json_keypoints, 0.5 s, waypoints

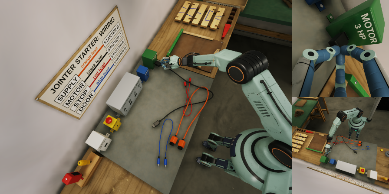R 702 -314 74, 86 1 -52, 27 -86 42, 0, tips 0 -9 145, 7 3 145, -7 4 145. Base. Camera 415 275 908, 29 -31 -91, -87 -48 -11
{"arm": {"points": [599.2, -315.7, 135.8, 699.4, -305.5, 69.7, 704.7, -322.8, 78.2], "thumb": [0.0, -8.7, 144.9], "index": [6.5, 3.4, 145.0], "middle": [-6.8, 3.8, 144.6]}, "base": [0.0, 0.0, 0.000]}

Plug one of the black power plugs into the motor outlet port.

{"arm": {"points": [609.1, -318.5, 127.4, 708.7, -306.6, 60.6, 715.2, -327.4, 70.8], "thumb": [0.0, -10.3, 146.7], "index": [8.6, 5.2, 146.9], "middle": [-8.7, 4.7, 146.6]}, "base": [0.0, 0.1, 0.000]}
